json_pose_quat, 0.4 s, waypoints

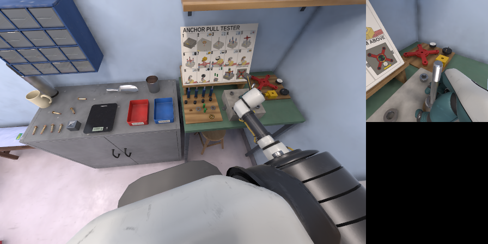R 460 -543 915, 55 2 -83, 5 -100 1, 23, tips 17 22 124, 15 73 125, 6 46 75, -10 40 66, -21 39 60. Base. Camera 60 -27 1505, 49 -15 -86, -30 -95 0
{"arm": {"position": [0.460, -0.543, 0.915], "rotation": [0.003, -0.957, -0.024, -0.289], "gripper": 0.023, "thumb": [0.017, 0.022, 0.124], "index": [0.015, 0.073, 0.125], "middle": [0.006, 0.046, 0.075], "ring": [-0.010, 0.040, 0.066], "little": [-0.021, 0.039, 0.060]}, "base": [0.000, 0.000, 0.000]}

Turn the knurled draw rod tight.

{"arm": {"position": [0.426, -0.526, 0.916], "rotation": [0.005, -0.955, -0.025, -0.294], "gripper": 0.022, "thumb": [0.016, 0.020, 0.124], "index": [0.015, 0.072, 0.125], "middle": [0.006, 0.043, 0.074]}, "base": [0.000, 0.000, 0.001]}
